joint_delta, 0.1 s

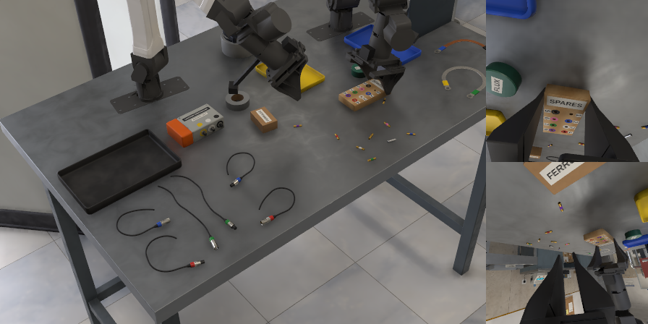R joints 31 0 119 19 69 -25, 374 -58 95, 35 63 -70, -89 45 -5, 18. L joints 18 14 112 49 76 -68, 368 200 17, 1 -25 -97, 100 5 0, 60. Camera 1424 -741 1012, -66 34 -67, 49 87 -5

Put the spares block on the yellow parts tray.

R489519506499479486500 L500481473543502501495
